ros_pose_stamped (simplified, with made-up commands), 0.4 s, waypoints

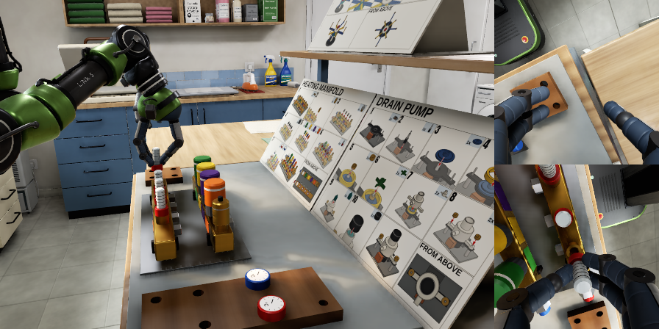R 414 97 139, -11 1 -99, -98 18 11, 6, tips 0 -9 143, 12 14 147, -12 13 147. L 410 431 163, 0 0 -100, 51 86 0, 60, tips 0 39 145, 12 -38 147, -12 -38 147. Base. Camera 404 -755 377, 23 93 -30, 97 -25 -2
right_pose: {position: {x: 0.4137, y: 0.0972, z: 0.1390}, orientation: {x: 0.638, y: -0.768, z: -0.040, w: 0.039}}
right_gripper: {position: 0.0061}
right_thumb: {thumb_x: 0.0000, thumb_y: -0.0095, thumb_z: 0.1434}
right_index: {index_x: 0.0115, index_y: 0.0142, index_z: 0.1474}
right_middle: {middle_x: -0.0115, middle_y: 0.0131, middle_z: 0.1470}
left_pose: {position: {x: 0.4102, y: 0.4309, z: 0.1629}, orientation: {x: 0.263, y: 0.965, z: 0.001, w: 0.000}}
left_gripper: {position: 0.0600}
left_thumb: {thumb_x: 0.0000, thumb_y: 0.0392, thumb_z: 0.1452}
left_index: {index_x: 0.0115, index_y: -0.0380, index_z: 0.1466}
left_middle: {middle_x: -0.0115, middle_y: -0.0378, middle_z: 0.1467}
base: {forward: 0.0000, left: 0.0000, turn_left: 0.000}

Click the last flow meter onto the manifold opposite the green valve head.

right_pose: {position: {x: 0.4141, y: 0.0966, z: 0.1328}, orientation: {x: 0.640, y: -0.767, z: -0.039, w: 0.033}}
right_gripper: {position: 0.0000}
right_thumb: {thumb_x: 0.0000, thumb_y: 0.0045, thumb_z: 0.1364}
right_index: {index_x: 0.0115, index_y: -0.0008, index_z: 0.1403}
right_middle: {middle_x: -0.0115, middle_y: -0.0019, middle_z: 0.1400}
left_gripper: {position: 0.0604}
left_thumb: {thumb_x: 0.0000, thumb_y: 0.0395, thumb_z: 0.1452}
left_index: {index_x: 0.0115, index_y: -0.0383, index_z: 0.1467}
left_middle: {middle_x: -0.0115, middle_y: -0.0382, middle_z: 0.1467}
